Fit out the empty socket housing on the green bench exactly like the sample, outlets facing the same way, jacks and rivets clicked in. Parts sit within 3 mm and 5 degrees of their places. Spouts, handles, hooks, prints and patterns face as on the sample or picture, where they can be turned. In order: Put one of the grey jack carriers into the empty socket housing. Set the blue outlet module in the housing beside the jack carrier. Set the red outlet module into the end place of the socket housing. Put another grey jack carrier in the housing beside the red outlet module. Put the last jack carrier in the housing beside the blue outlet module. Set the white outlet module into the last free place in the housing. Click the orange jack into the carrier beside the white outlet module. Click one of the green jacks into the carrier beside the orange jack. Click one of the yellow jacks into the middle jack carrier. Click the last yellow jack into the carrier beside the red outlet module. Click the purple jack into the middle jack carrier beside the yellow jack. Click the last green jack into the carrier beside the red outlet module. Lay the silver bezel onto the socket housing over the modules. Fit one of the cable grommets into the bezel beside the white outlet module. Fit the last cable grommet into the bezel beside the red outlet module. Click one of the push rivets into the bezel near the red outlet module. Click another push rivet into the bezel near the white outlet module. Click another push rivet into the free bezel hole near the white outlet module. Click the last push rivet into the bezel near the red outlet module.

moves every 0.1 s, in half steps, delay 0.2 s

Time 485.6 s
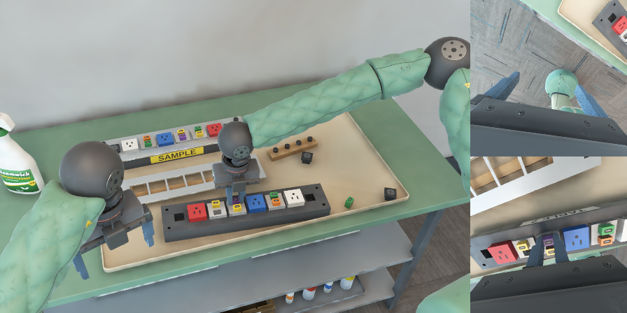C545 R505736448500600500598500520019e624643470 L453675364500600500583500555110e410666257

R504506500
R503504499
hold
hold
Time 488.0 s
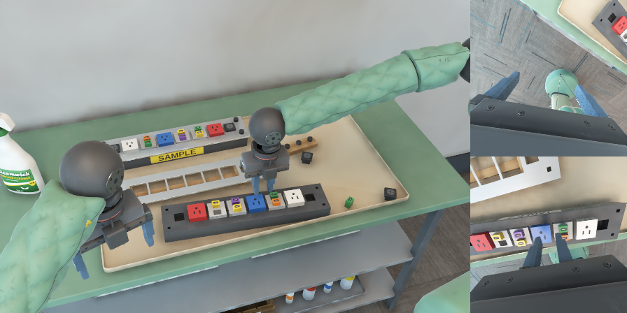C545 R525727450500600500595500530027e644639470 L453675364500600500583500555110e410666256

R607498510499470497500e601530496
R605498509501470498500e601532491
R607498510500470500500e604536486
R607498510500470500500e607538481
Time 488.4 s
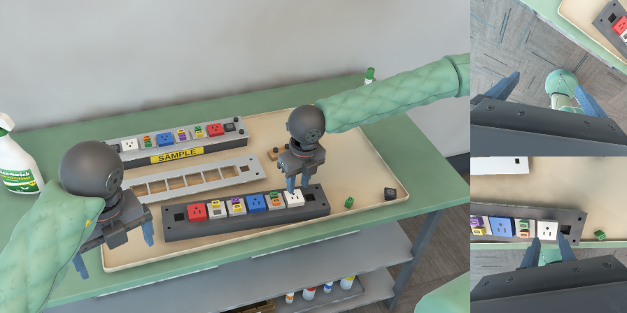C545 R548727452500600500586500551034e668644469 L453675364500600500583500555110e410666256

R609500511500470500500e607544476
R604508508499474497500e598550476
R595518508499480497500e590546474
R569532506500486500500
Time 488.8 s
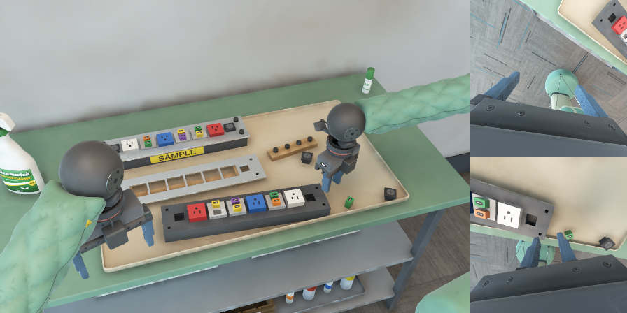C545 R570727454499600500573500568034e692652464 L453675364500600500583500555110e410666256

R546540503500490500500
R520538501501494498500
R507528499
R501512498
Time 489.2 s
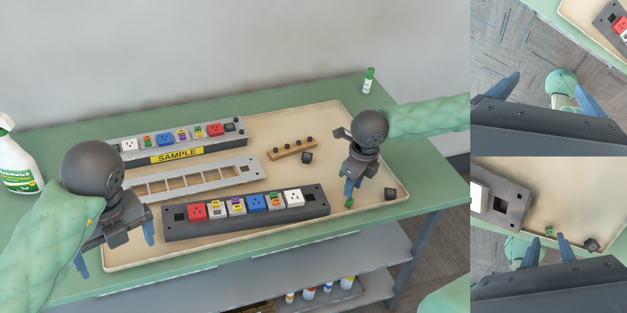C545 R583734456500600500566500575034e708662460 L453675364500600500583500555110e410666256

R501504498
hold
hold
hold
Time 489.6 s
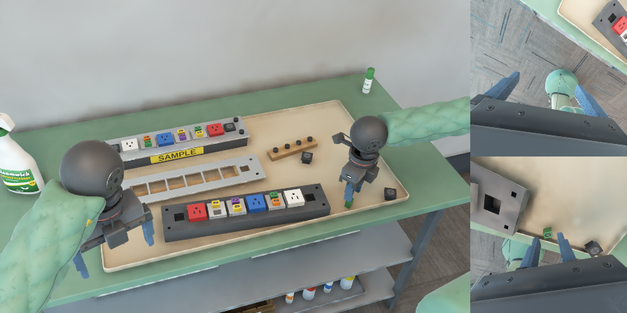C545 R583737456500600500566500575034e708664460 L453675365500600500583500555110e410666256

hold
hold
R499498497
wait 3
R501510498
R499524497500498500500
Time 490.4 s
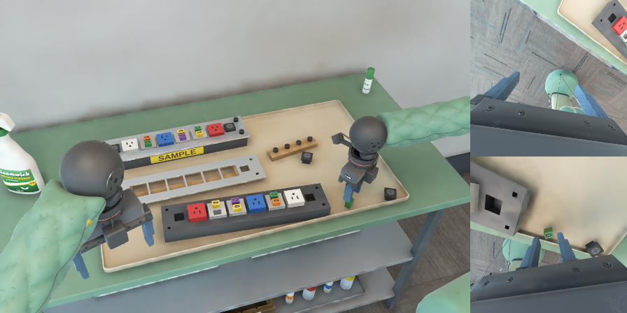C545 R583737455500600500566500575034e708663460 L453675365500600500583500555110e410666256

R499530497
R501526498e489504508
R503514499
R503506499
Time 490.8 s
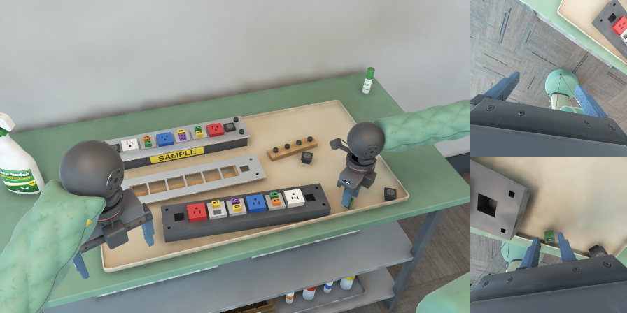C545 R583742455500600500565500576034e707665461 L453675365500600500583500555110e410666256

R501500498
hold
R501498498500500500474
hold
hold
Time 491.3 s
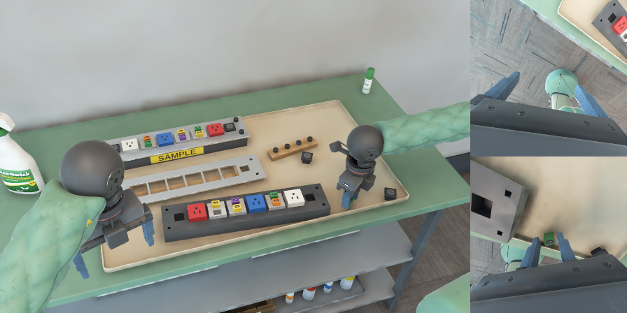C545 R583744455500600500565500576034e706665462 L453675365500600500583500555110e410666256

hold
hold
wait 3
R500494500
R500478500
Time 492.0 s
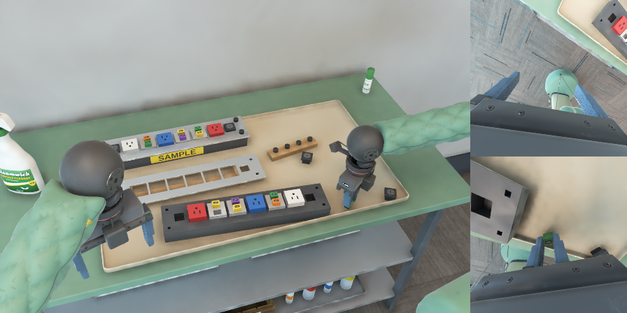C545 R583744455500600500565500576019e706665461 L453675365500600500583500555110e410666256

R501458498
R495432497500502500500e495474497
R482412495500506500500e482460500
R454414490500510500500e449448512
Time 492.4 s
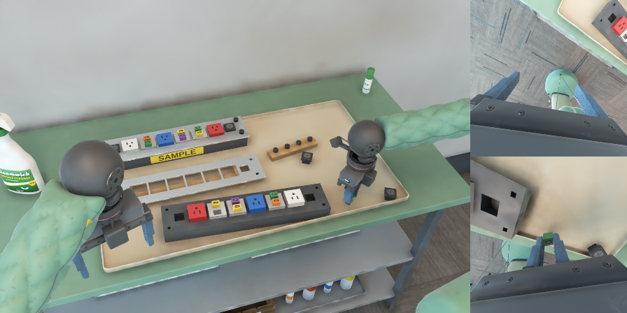C545 R582739455500600500565500576019e707664461 L453675365500600500583500555110e410666256

R425432484500514500500e414440523
R402460481500518500500e387442532
R394486479500522500500e377452533
R389498479499524502500e370458530
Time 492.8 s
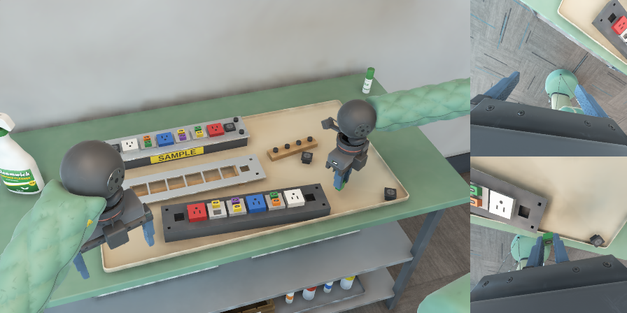C545 R571723453500600500571500570019e698654462 L453675364500600500583500555110e410666256

R389498479501526503500e371464523
R392498478501528503500e372470517
R392498478499528502500e372476513
R391498480499528502500e372480508
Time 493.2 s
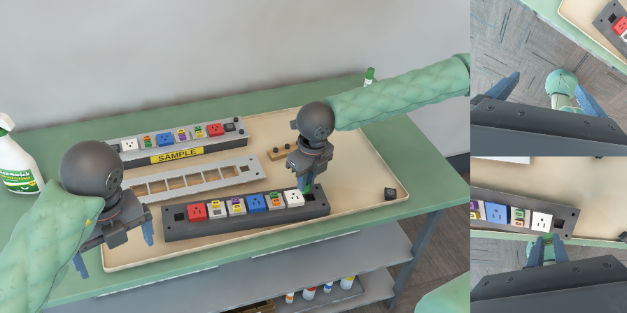C545 R547722449501600500583499556019e672643468 L453675365500600500583500555110e410666256

R391498480502528501500e373482502
R391498480502526501500e376486497
R390498477499526502500e375492494
R394498479499522502500e381498490
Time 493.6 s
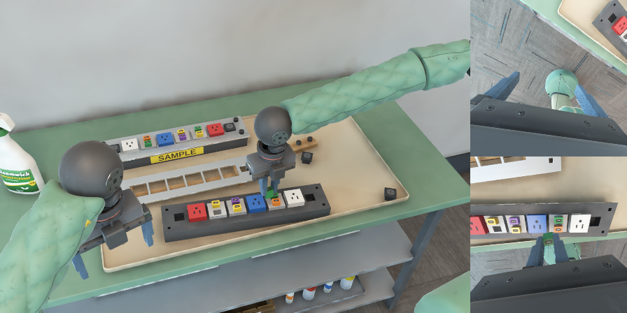C545 R523723445501600500593499537019e646637469 L453675364500600500583500555110e410666256

R396502480501518503500e385504488
R413516485501514503500e399514491
R436526489502510501500e420520494
R467530494e448522500
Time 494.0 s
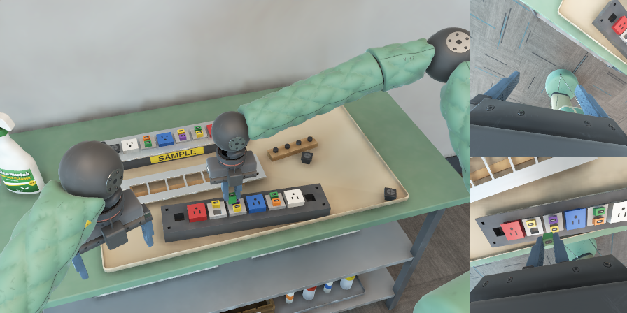C545 R500723440501600500597500523019e622635466 L453675364500600500583500555110e410666256

R490526497e471522503
R503516499499500502500e486518506
R503508499
hold
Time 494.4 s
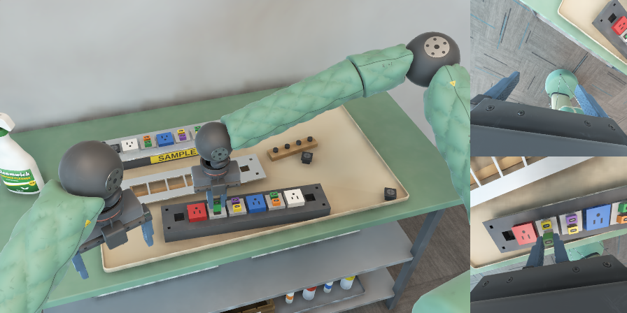C545 R493730439500600500598500520019e612637465 L453675365500600500583500555110e410666257

hold
hold
hold
hold
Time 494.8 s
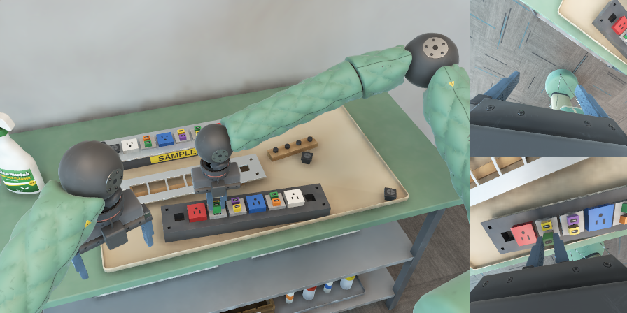C545 R493731439500600500598500520019e612638466 L453675364500600500583500555110e410666256

hold
R504496500
hold
R504496500
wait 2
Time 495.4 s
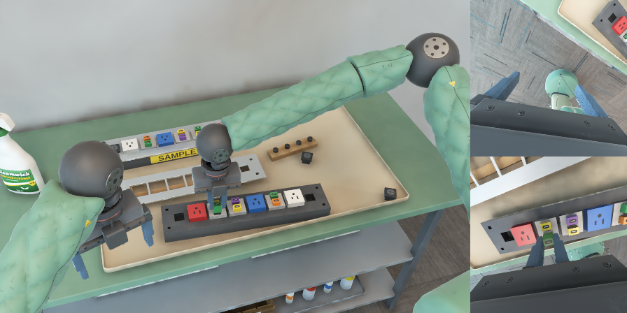C545 R494730439500600500598500520019e612638466 L453675364500600500583500555110e410666256

hold
R503498499
R503500499
R503504499
R503506499
R503508499
R503508499
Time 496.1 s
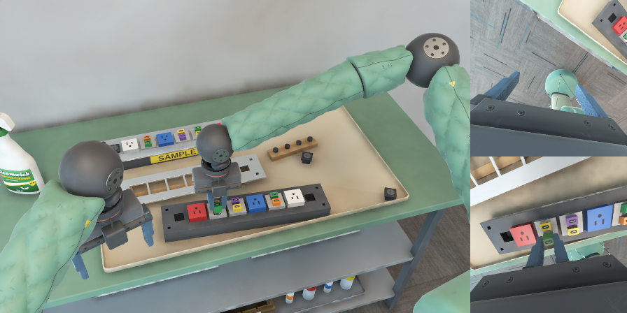C545 R494731439500600500598500520019e612638466 L453675364500600500583500555110e410666256

R503510499
R503510499
R503510499
R503508499
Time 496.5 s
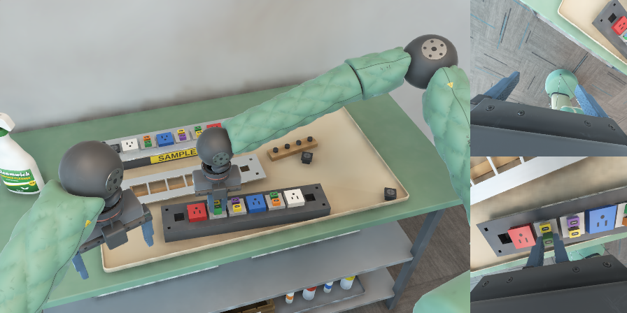C545 R494733439500600500598500520019e612639467 L453675364500600500583500555110e410666256

R503508499
R503510499
R503510499
R504516497
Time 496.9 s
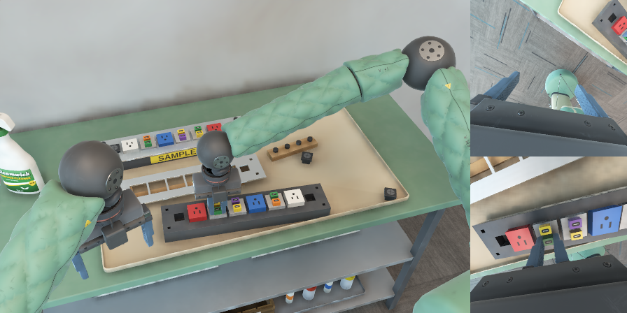C545 R494736439500600500598500520019e611641467 L453675364500600500583500555110e410666256

R503520499
R503524499e484514501
hold
hold
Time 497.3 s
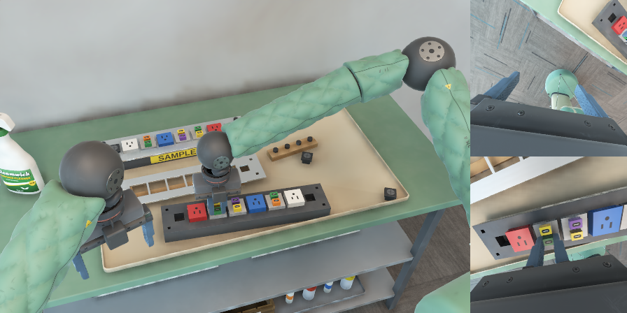C545 R494736439500600500598500520019e611641467 L453675364500600500583500555110e410666256

R504520497
R504514497
R504510497
R504504497
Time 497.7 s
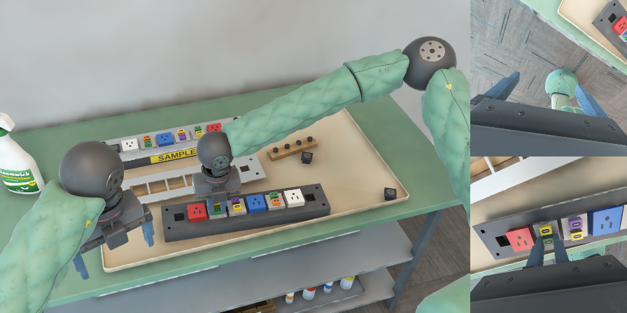C545 R494736439500600500598500520019e610640467 L453675364500600500583500555110e410666257

R504502497
hold
hold
R503496499500500500500
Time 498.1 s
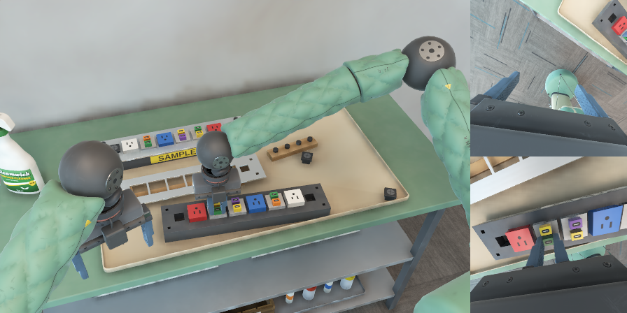C545 R494736439500600500598500519019e611640467 L453675365500600500583500555110e410666257

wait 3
R503496499500500500510
R503496499500500500508
hold
hold
